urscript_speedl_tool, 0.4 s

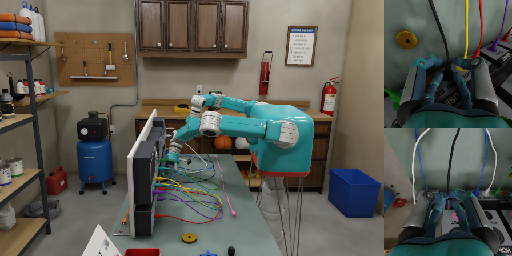R -14 447 1629, -25 97 0, -66 -18 -73, 7, tips 0 -6 121, 9 0 123, 0 14 123, -14 0 124. L -115 574 1303, -22 80 -56, 71 -26 -65, 33, tips 0 23 123, 23 0 123, 0 -23 123, -23 0 123. Base. Camera 626, 0 24 97, 100 -2 0

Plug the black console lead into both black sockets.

speedl(in_tool([0.000, 0.000, 0.000, 0.00, 0.00, 0.00]), a=5) # right
rq_move(255) # right
set_thumb([0.000, 0.000, 0.000]) # right
set_index([0.000, 0.000, 0.000]) # right
set_middle([0.000, 0.000, 0.000]) # right
set_ring([0.000, 0.000, 0.000]) # right
speedl(in_tool([0.054, 0.046, -0.114, -0.01, 0.06, -0.10]), a=5) # left
rq_move(190) # left
set_thumb([0.000, 0.000, 0.000]) # left
set_index([0.000, 0.000, 0.000]) # left
set_middle([0.000, 0.000, 0.000]) # left
set_ring([0.000, 0.000, 0.000]) # left
set_base([0.000, 0.000, 0.000])
